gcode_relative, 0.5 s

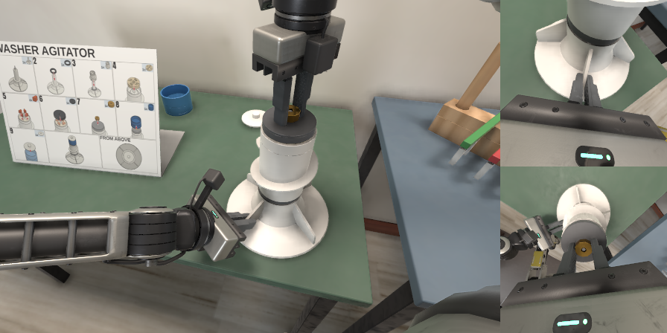R 389 -205 261, -1 0 -100, 28 -96 0, 28. L 365 -123 38, 21 -74 -64, -96 -28 0, 6. Base. Head -22 46. Camera 115 -30 472, 65 -26 -72, -37 -93 0

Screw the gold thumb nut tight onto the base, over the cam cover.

T1 G91 G1 X-1.2 Y-0.8 Z-0.2 A-0.2 B-0.1 C-23.1 S23.5
T2 G91 G1 X0.4 Y1.0 Z0.0 A0.1 B0.2 C0.2 S7.1
